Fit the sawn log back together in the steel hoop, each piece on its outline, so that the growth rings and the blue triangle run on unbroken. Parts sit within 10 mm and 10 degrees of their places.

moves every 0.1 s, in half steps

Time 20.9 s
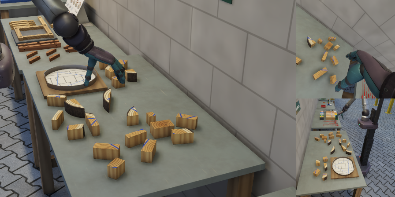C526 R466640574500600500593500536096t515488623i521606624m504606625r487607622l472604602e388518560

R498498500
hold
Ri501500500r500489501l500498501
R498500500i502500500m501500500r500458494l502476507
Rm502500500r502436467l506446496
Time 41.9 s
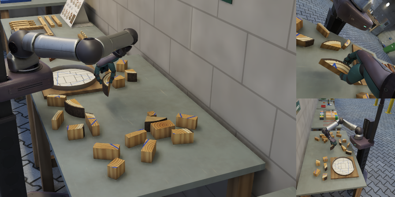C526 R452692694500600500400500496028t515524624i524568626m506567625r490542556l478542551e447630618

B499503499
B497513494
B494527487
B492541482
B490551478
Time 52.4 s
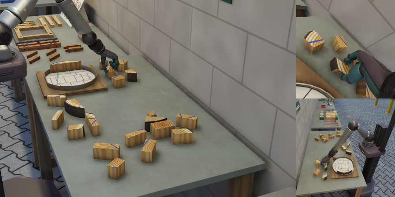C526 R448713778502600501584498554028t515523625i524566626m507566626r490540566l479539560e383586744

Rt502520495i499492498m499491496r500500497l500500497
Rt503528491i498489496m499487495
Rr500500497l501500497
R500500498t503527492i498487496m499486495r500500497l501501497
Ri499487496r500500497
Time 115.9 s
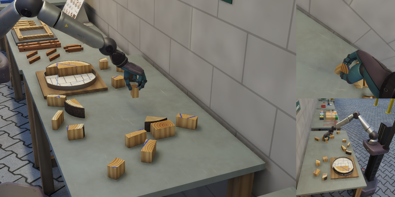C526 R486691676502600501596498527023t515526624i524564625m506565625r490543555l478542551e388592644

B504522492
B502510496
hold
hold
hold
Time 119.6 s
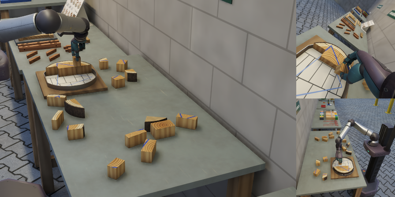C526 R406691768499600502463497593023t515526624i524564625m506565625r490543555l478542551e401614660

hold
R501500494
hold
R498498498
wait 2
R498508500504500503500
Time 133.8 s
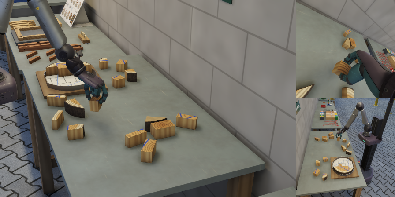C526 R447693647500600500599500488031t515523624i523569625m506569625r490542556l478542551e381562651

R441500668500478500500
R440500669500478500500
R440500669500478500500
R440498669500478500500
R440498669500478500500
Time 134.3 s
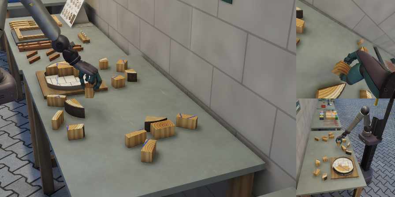C526 R436693680500600499600500503031t515523624i523569625m506569625r490542556l478542551e364566673

R440498669502478500500
R440498669502478500500
R440498669502478500500
R441498668500478500500
R441498668500478500500
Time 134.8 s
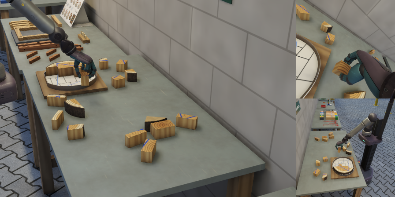C526 R425693714500600500598500517031t515523624i523569625m506569625r490542556l478542551e340577690

R441498668500478500500
R443498666502478500500t502526492r500501500
R443498664502478500500
R447498648502480500500
R454498629500482500500
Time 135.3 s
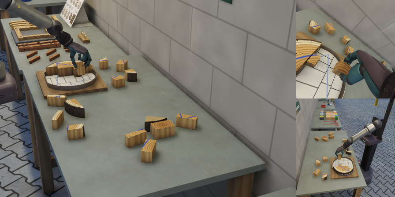C526 R414693746500600500595500531031t515523624i523569625m506569625r490543556l478542551e325590699

R465498596500486498500
R477498565500490498500
R485498536
R492498517
hold
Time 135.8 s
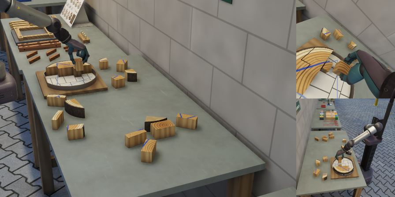C526 R410693757501600499593500536031t515523624i523569625m506569625r490543556l478542551e322596702

hold
hold
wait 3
R503496494
R503496492
hold
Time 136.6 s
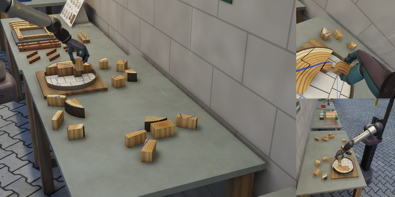C526 R410693757501600500593500536031t515523624i523569625m506569625r490543556l478542551e322596702

hold
hold
R498506500
R495516503500498500500
R495532503
R498544502
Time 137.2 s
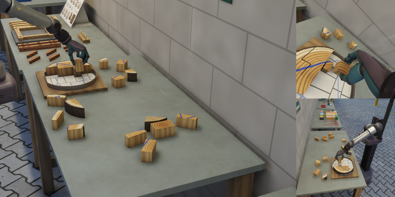C526 R410694757501600500593500537031t515523624i523569625m506569625r490543556l478542551e322597702

R498550502
R497552506502500500500
R497548506
R497542506t501520495i499489497m500491497
R497532504t500507499i500496499m500497499
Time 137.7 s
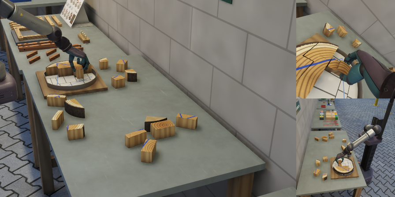C526 R409705759500600500593500537031t515523624i523569625m506569625r490543556l478542551e324603706

R498520502t500499500i500501500m500501500
Rt500497500i500503500m500503500
Rt500496500i500505500m500505500
Rt501495500i500507500m500507500r500499502l500498504
Rt501497500i500505500m500505500r500498506l500499503
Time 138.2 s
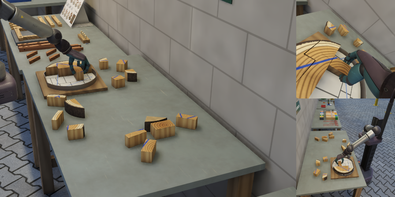C526 R409708759500600500593500537041t515518624i523574626m506574625r490543557l478542551e324605707

Rm500502500r500499504l501498506
Rt500501500l500500503
Rr500498503l500500503
Rr500498504l500500502
hold
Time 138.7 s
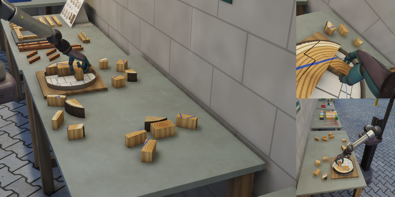C526 R409708759500600500593500537044t515517624i523577626m506576625r490540563l478540557e324605707

Rr500500502
Rr500501501l501500501
Rr500501501
R500494498
R501474496r500500501l500499501
R501452494t500494500i500505500m500506500
R510440483t500482500i500517500m500518500e496462481
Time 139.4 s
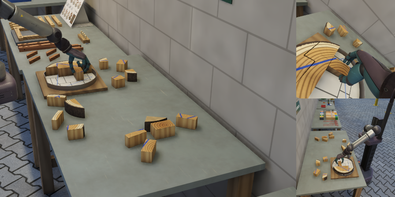C526 R409705759500600500593500537046t515517624i523577626m506577625r490540566l479539559e324603706

R523442467t500477500i500524500m500526500e511454479
R551458434500498500500t500482500e543440478
R578476404t500488499e584426473
R599490378t500494499i500504499
R607496365
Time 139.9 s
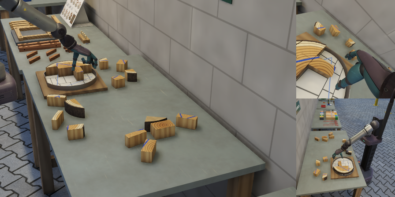C526 R420698747500600500593500538096t515491624i524602625m506603625r490540566l479539560e334591701

R610496360
R610496360
R612496360500498498500
R612496360
R614496358
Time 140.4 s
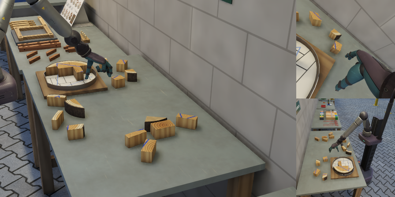C526 R442698720501600500592499539096t515490624i524604625m506603625r490540566l479539560e368576685

R615496356
R615496356
R617496356
R617496356502500500500
R615496356
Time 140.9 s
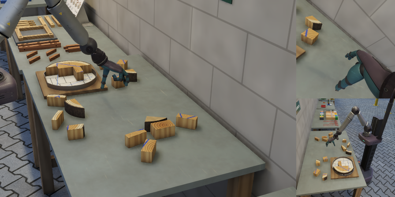C526 R464698693501600500592499539096t515490624i524604625m506603625r490540566l479539560e394573658

R615498354
R615498354500500500500
R615498354500498500500
R615498356
R613498356
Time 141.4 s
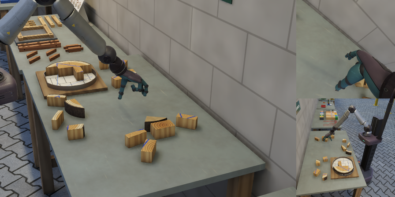C526 R487698665500600500592500540096t515490624i524604625m506603625r490540566l479539560e409579629

R613498356
R612502358
R610508360
R601514370500500498500
R586518387
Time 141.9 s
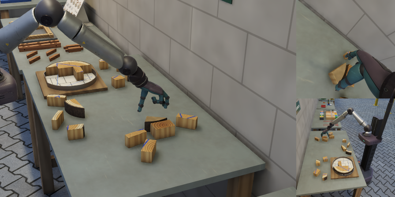C526 R509699638500600500591500540096t515490624i524604625m506603625r490540566l479539560e416594608

R564518416
R544514441
R523508467
R510504485
hold
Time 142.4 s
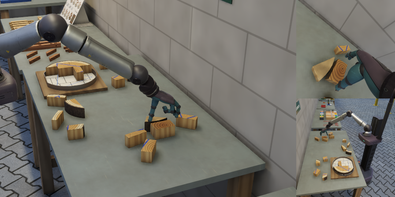C526 R518702626501600500591499540096t515490624i524604625m506603625r490540566l479539560e419603602

hold
R498498500
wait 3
R496496501
R495496503
hold
hold
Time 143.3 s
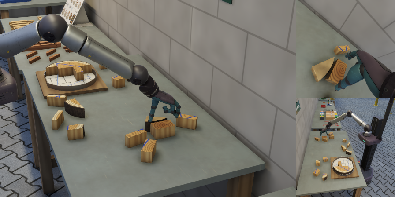C526 R518702626501600500591499540096t515490624i524604625m506603625r490540566l479539560e420603602

R496498501
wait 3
R498506500500498500500
R498516500
R498528500
R498536502500498500500t500507501i500494501m500495500
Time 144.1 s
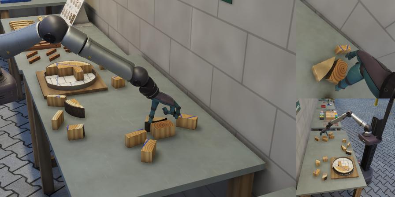C526 R518704626501600500591499541096t515490624i524604625m506603625r490540566l479539560e420605601

R498540502
R498536502i500494500
R498528500t500504500i500497500m500495500
R498518500t500503500i500497500m500495500
Rt500499500i500496500m500495500
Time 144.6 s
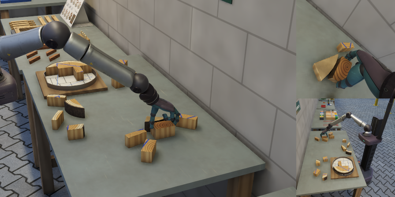C526 R518711626501600500591499542084t515497624i524596626m506596625r490540566l479539560e422610601

Rt500504501i500499500m500498500
Rt500516502i500495501m500494500r500501498l500500498
R496500499t501528501i500491501m500490500r500500497l501500497
Rt501530500i499487501m500488499
Rt501527500m500487499r500500497l501501497
